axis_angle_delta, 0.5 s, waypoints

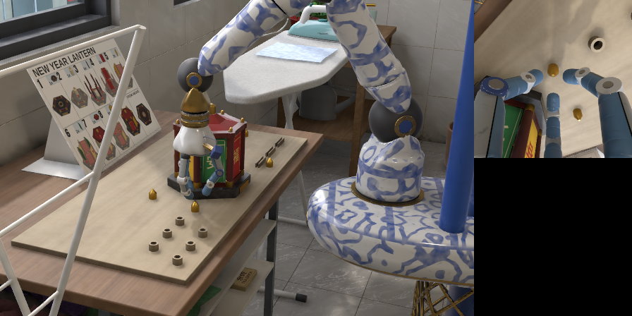R 474 96 64, -1 0 -100, 98 20 -1, 30, tips 0 -23 147, 20 11 147, -20 12 146. Base. Camera 187 1442 671, 14 -92 -36, -99 -16 3

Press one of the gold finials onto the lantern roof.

position: 0.0 0.0 -1.1; rotation: 0.36 -0.93 0.02 0.5; gripper: 3.0; thumb: 0.0 0.1 0.0; index: -0.1 0.0 0.0; middle: 0.0 0.0 0.0
base: 0.0 0.0 0.0
